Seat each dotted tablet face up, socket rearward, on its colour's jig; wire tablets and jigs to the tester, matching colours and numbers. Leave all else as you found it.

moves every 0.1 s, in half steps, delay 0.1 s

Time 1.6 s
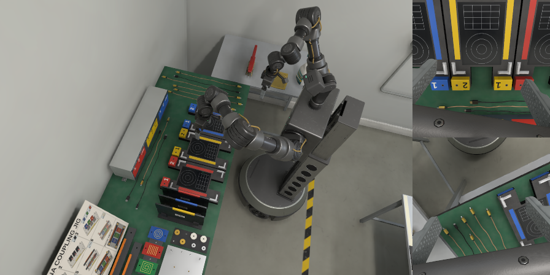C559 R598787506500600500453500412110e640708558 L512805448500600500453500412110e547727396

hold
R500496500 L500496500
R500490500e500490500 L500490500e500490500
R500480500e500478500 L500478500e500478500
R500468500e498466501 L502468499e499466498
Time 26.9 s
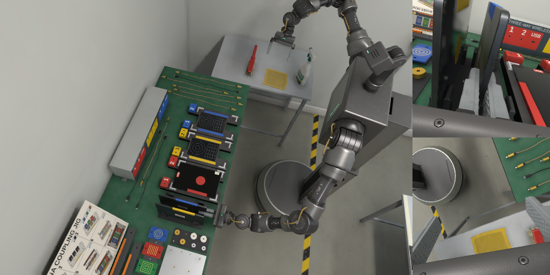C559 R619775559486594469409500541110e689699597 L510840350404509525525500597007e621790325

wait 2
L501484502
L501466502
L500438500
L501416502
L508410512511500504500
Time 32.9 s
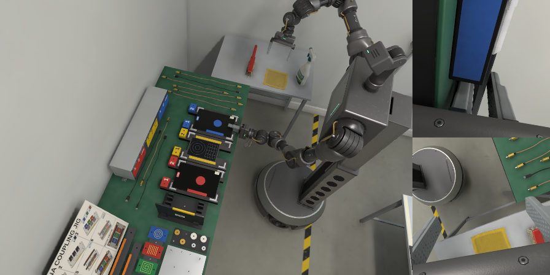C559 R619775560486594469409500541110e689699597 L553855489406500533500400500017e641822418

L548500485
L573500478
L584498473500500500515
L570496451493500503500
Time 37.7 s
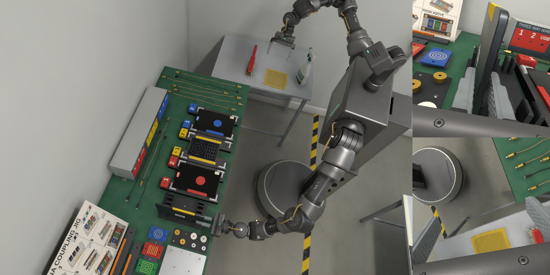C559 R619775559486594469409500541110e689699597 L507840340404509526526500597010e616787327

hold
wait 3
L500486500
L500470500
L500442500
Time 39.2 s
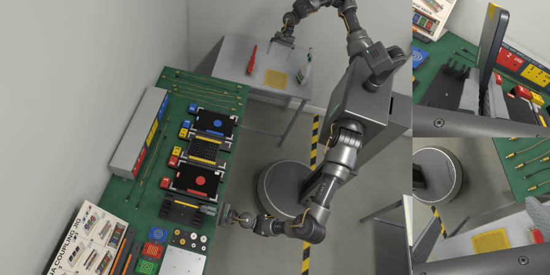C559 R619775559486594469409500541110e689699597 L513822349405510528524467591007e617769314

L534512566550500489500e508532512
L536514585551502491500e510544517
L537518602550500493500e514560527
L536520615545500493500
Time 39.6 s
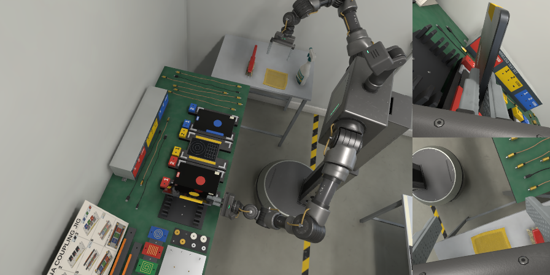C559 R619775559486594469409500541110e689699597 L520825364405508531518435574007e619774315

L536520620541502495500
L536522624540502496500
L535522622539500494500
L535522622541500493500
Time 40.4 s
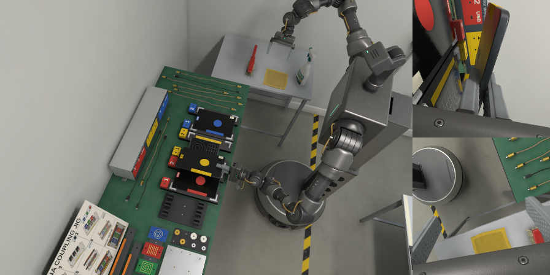C559 R619775559486594469409500541110e689699597 L533836413406503534507404527007e626805340

L532524617538500492500
L530534601531500495500
L523546577523502497500
L517552547
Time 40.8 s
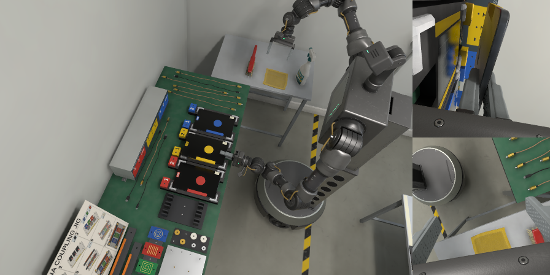C559 R619775560486594469409500541110e689699597 L539842436406500534501400503007e630817360

L511550524504500500500
L506530508
hold
hold
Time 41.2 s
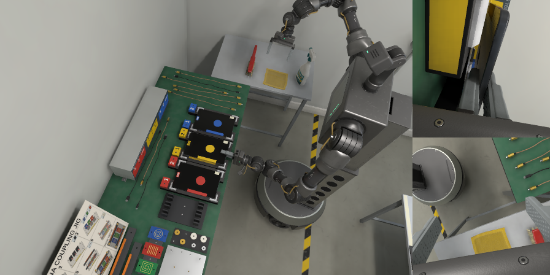C559 R619775559486594469409500541110e689699597 L540851441406501534499400500007e633821370

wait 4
L501494497502500505500
hold
hold
hold
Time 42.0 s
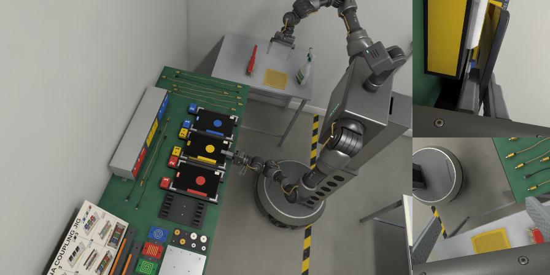C559 R619775559486594469409500541110e689699597 L540851441406500534500400500007e633821370

L498504501
L497510499500498504500
L497514499
L500512500
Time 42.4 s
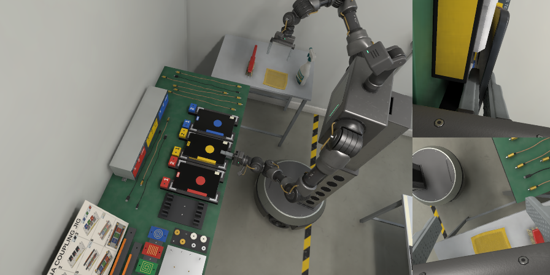C559 R619775559486594469409500541110e689699597 L540853440406500533500400500007e633822371

L500510500502500504500
L502508499
hold
hold
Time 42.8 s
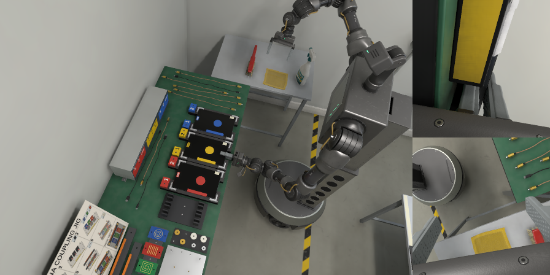C559 R619775559486594469409500541110e689699597 L540855440406499533501400500007e633822373

hold
L500498500
L500500500500500500510
hold
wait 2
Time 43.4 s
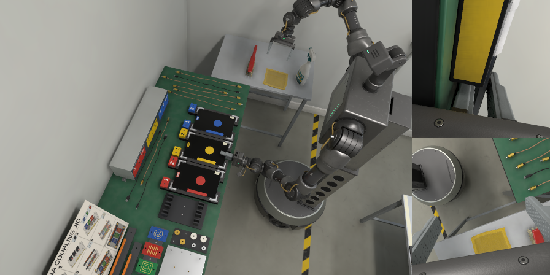C559 R619775559486594469409500541110e689699597 L540855440406500533500400500017e633822373

L504500498
L524498494
L547498488
L569500482
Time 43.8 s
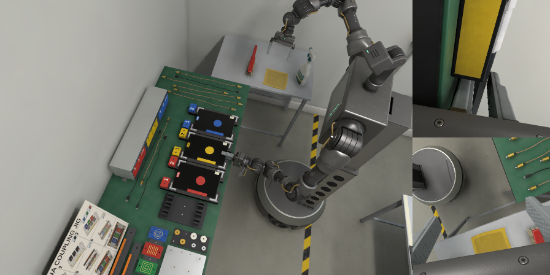C559 R619775560486594469409500541110e689699597 L543855440406500533500400500017e634822372

L578498478500500500508
L580490478
L573474478
L551442486e519486454
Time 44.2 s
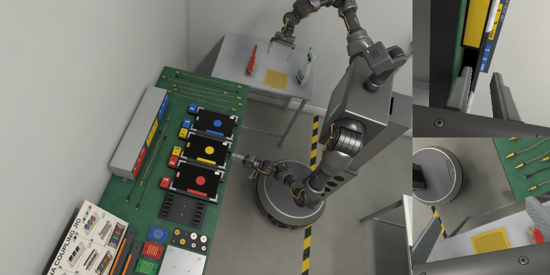C559 R619775559486594469409500541110e689699597 L558854436406500533500400500025e644822365

L524412494e497482453
L507396497e487482460
L504398498
L504412498
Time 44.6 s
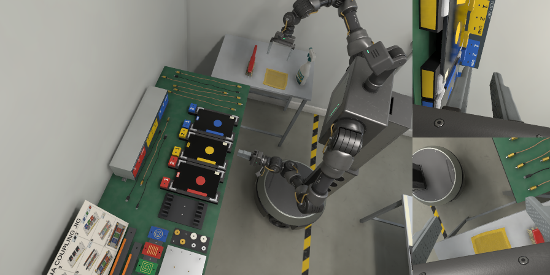C559 R619775559486594469409500541110e689699597 L563836434406500533500400500025e645819356

L504432498
L502462499
L500486500
hold
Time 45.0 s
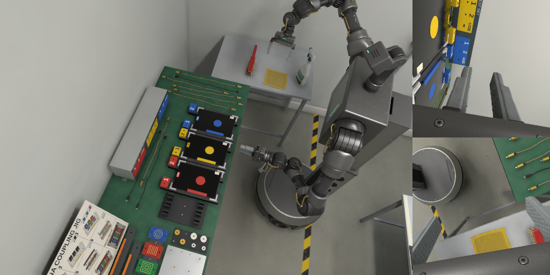C559 R619775559486594469409500541110e689699597 L564825434406500533500400500025e644817352

hold
hold
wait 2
L499502503
hold
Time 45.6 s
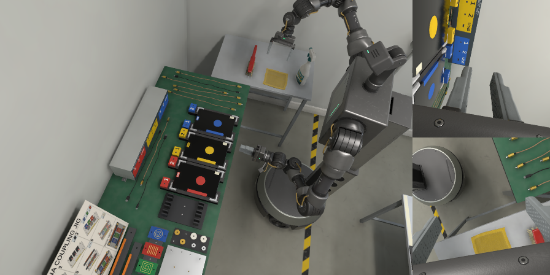C559 R619775559486594469409500541110e689699597 L564825434406500533500400500025e644817352

hold
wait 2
L499496507499504503500
L496488519494508507500
L491478535491514510500
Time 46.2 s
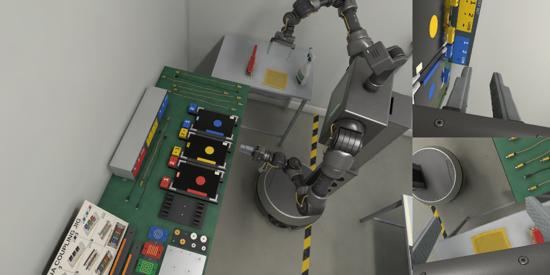C559 R619775559486594469409500541110e689699597 L564825435406499534501400500025e644817353

L492470550487522515500
L493464562483528521500
L495460572479534527500e431478492
L497456578476538530500e419472490
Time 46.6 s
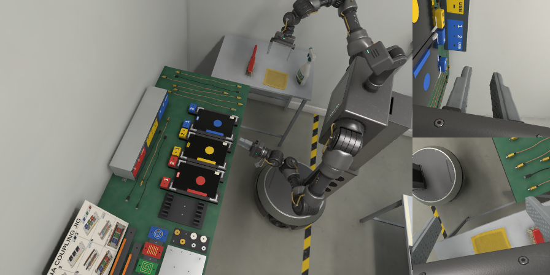C559 R619775559486594469409500541110e689699597 L562819444412493547512401508025e636816352

L503456580472542535500e414464488
L512460580467546539500e411454487
L518466575462548543500e406444485
L522476565458548547500e405434483
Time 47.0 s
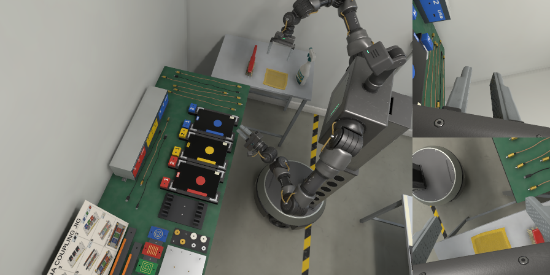C559 R619775559486594469409500541110e689699597 L563811461431486571538410520025e620809350

L522488549454548549500e408424480
L520502530450550551500e412414475
L517514508448550551500e417404471
L508526483446546550500e427398469
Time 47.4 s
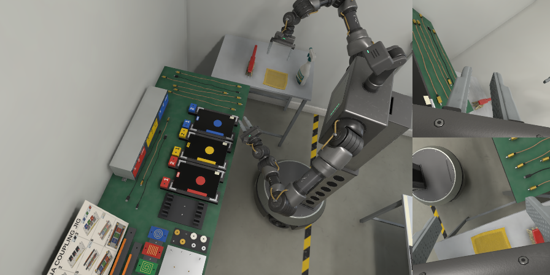C559 R619775559486594469409500541110e689699597 L567808471462495593573437526025e602795347

L497534458445544549500e439392466
L486538434443542545500e451390463
L477538409444538540500e464390459
L468534389443532539500e478392455
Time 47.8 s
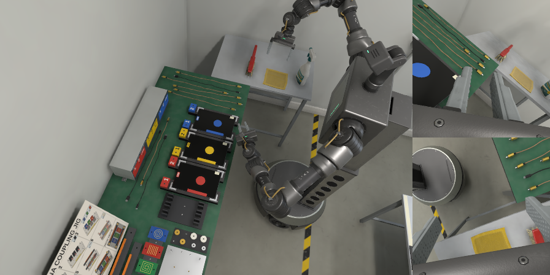C559 R619775559486594469409500541110e689699597 L567814464489523597595474517025e589775340

L462526370445528533500e492396453
L463518359446526526500e504406455
L466510351450522520500e515414454
L473502346452518515500e524422454
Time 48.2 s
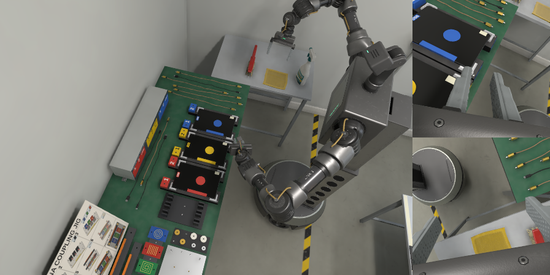C559 R619775559486594469409500541110e689699597 L560820440498556583600501501025e587754331

L482496351457514511500e531432456
L490490355461510506500e536444458
L501486364468508501500e539456461
L508484376471506500500e537466464
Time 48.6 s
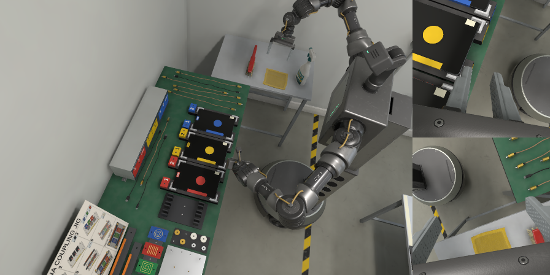C559 R619775559486594469409500541110e689699597 L556819409500578562599508490025e593740322

L515486391475506498500e534474469
L517486405481504496500e532482473
L518486422484502494500
L520490436489502494500
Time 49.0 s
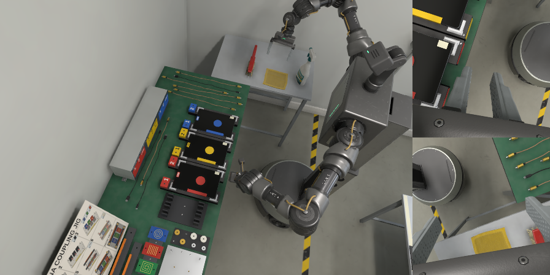C559 R619775559486594469409500541110e689699597 L558816387503587548599505485025e601735315

L517494451491502495500
L513494466494500496500
L511496480
L505498491497500499500
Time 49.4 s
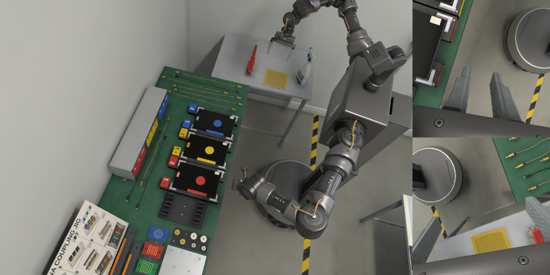C559 R619774559486594469409500541110e689699597 L562814376506590543599501484025e606734312

hold
hold
hold
B500500501
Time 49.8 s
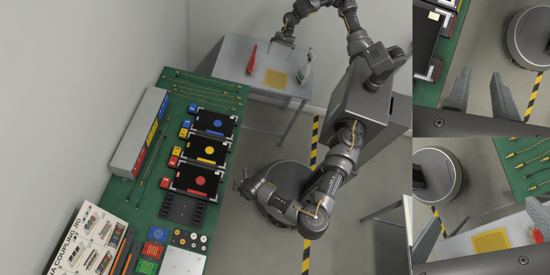C559 R619775559486594469409500541110e689699597 L562814375507591542599500484025e606734311

B503500507
B508500516
B513500528
R493502499 L497502499 B518501538
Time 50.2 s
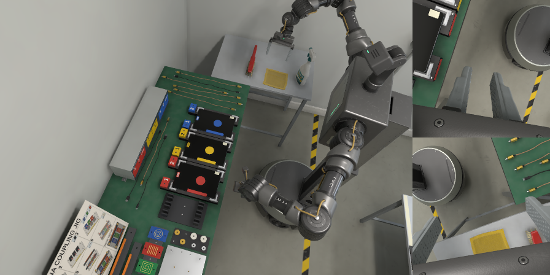C559 R616774558487594469408500539110e685699598 L563814373506591542599500486025e608734310

B522501547
B526501555
L499502498 B529502562
L501500497 B533502571
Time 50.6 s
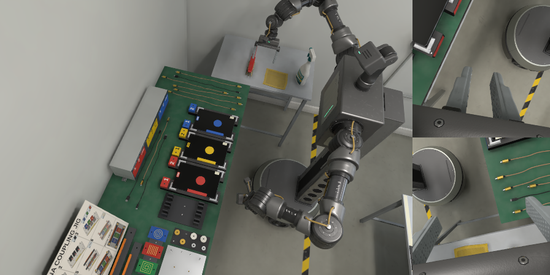C559 R593775550491594467404500527110e657699597 L565814359500591542600500499025e618734303

R499500498 B536503576
R496500495 B537503577
L501502497 B539503583
B540503583
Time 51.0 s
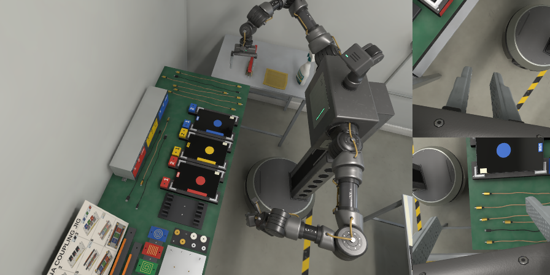C559 R560775529498594466400500506110e611699589 L573814337491591541598500520025e636734293

B540503584
B539503584
B538503581
B536503577
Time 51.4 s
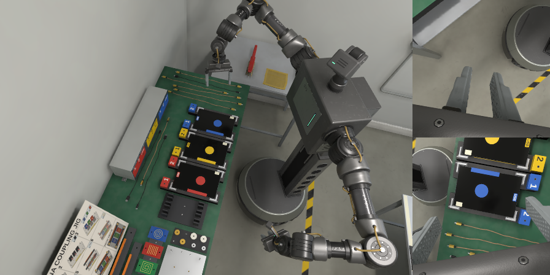C559 R528775498506594467402500482110e564699569 L587814314482591538590500543025e659734287

B534503570
B530502563
R503498503 L501498502 B527502556
B523502549
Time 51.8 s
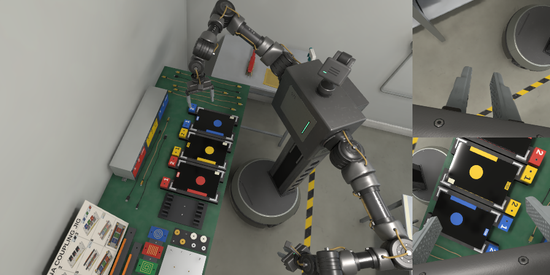C559 R507775465513594469408500462110e527699542 L603814298474591534579500561025e679734287

B519501540
R502500504 L501498502 B514501529
L499498503 B509501519
hold
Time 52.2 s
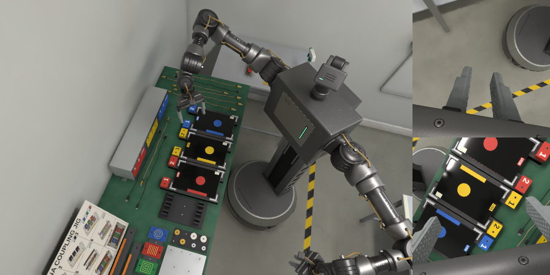C559 R498775445517594471413500451110e509699524 L613814290470591530572500570025e690734288

R502498505 L499498503 B501501499
B502501489
B504501479
L496500500 B506501468
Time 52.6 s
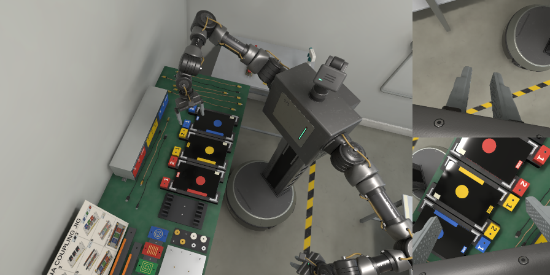C559 R497774445517594471413500451110e508699524 L612814290470591530571500570025e689734288

R496502500 B507500458
R497502503 B509500448
L497498503 B510500440
B511500434
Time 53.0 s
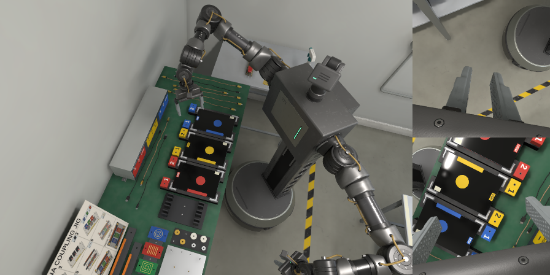C559 R496775459513594469408500461110e515699536 L593814292474591533579500562025e669734281

L499500503500502500500 B513500427
B514500422
R498500501 B515500416
R499500503 B515499412
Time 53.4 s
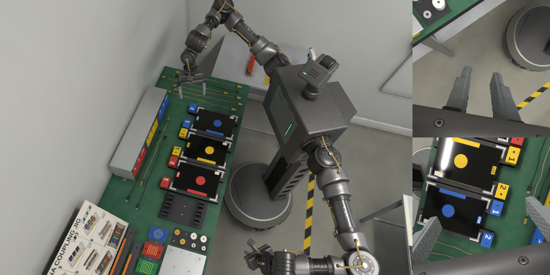C559 R498774484507594467402500479110e531699556 L560814302481591538589500545025e633734276

L499498503 B516499409
B515499409
L501498502 B515499410
B515499411
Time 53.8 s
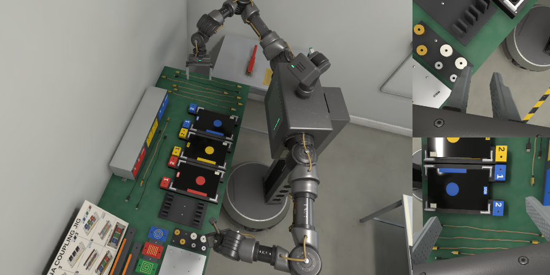C559 R506775515499594466400500503110e557699576 L523814322491591541598500522025e587734280

B515499415
B514499420
B513499425
B512500432
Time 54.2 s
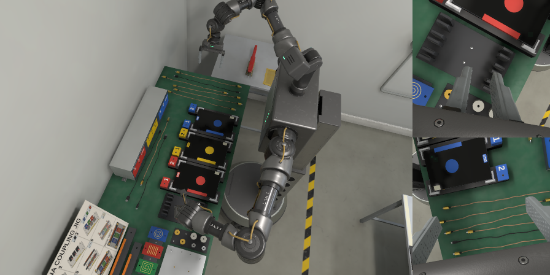C559 R522775541491594467404500527110e585699588 L493814350501591542600500499025e546734294

B511500439
L501500497 B510500448
B508500456
R498500496 L501500497 B506500466
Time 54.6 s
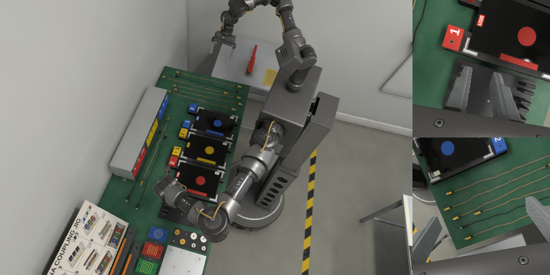C559 R537775557486594469410500543110e607699593 L476814374508591542598500481025e518734310

L503500497 B504500477
L503498497500498500500 B503500489
R499498498 L502500495
hold
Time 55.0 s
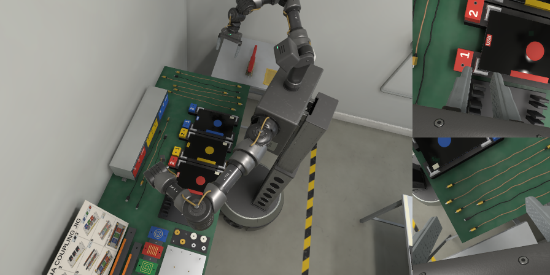C559 R544775563483594470413500549110e617699594 L470814385511591541597500474025e507734318

hold
hold
hold
L501498502
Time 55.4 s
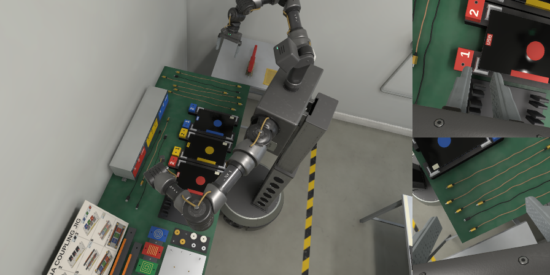C559 R543774563483594470413500549110e616699594 L470814384511591541597500475025e507734317

hold
hold
hold
L483512490492500501496
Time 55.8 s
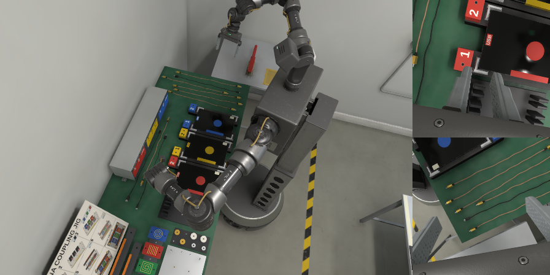C559 R543775563483594470413500549110e616699594 L470814384511591541597500475025e508734317

L462528478483500505500
L437546467475500507500
L420558459468500508500
L411566452465500509500
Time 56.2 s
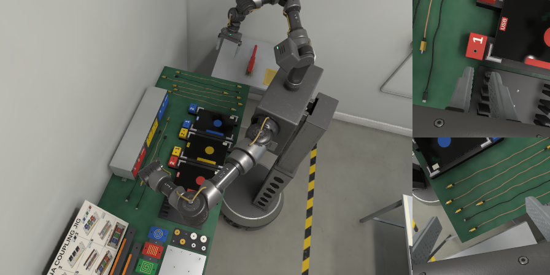C559 R543774563483594470413500549110e616699594 L461820379508595529597500475021e502734322

L408570451464500512500
L412572449464500512500
L414572451465500509500
L418576453465500509500
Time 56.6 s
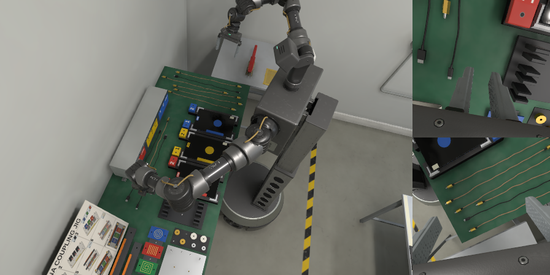C559 R543775563483594470413500549110e616699594 L443835369502600505597500475021e490738335

L422578458467500510500
L442568469475500509500
L462554480484500507500
L482532488
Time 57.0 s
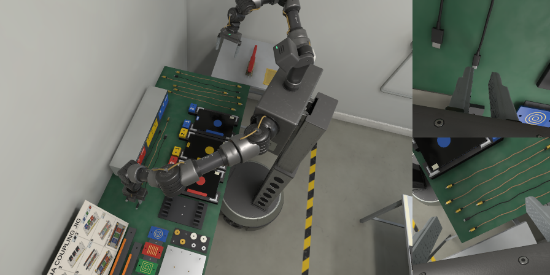C559 R543775563483594470413500549110e616699594 L429849362497599486597499475021e480746353

hold
hold
hold
hold
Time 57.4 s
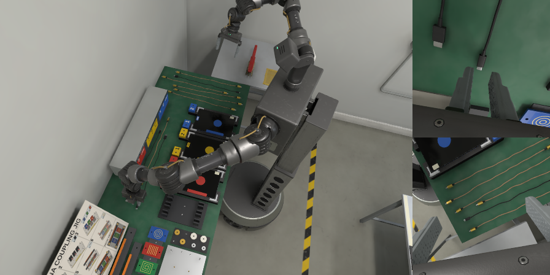C559 R543774563483594470413500549110e616699594 L428852361495599484597500475021e479749356

hold
hold
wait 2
L500522500
L501542502
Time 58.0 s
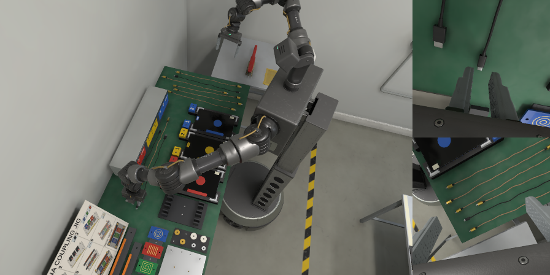C559 R543775563483594470413500549110e616699594 L428852361495599484597500475021e479749356

L501552502
L498544501
L500526500
hold
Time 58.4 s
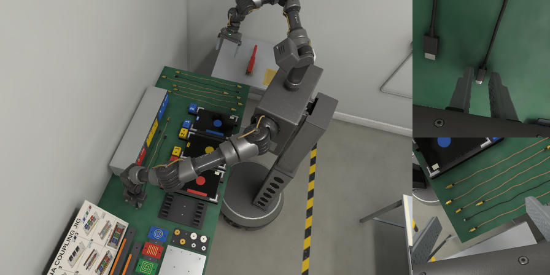C559 R543775563483594470413500549110e616699594 L428861361495599483597500475021e479756361

L502500499
L502500499500500500479
L500500500
hold
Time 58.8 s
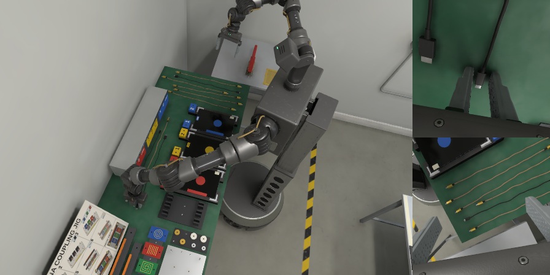C559 R543774563483594470413500549110e616699594 L428862361495599483597500475021e479756361

hold
hold
hold
L502472504500498500500
L505442511500494500500
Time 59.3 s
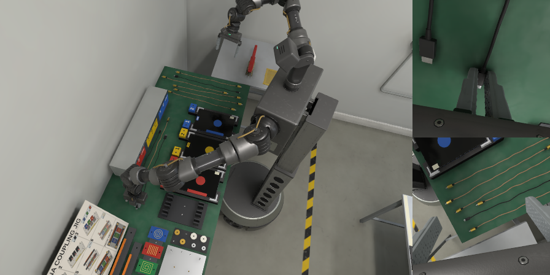C559 R543775563483594470413500549110e616699594 L428862361495599483597500475011e479756361

L515410528502486499500
L529398551502476499500e501434469
L540402576504464500500e498442481
L549418594504454500500e494458501
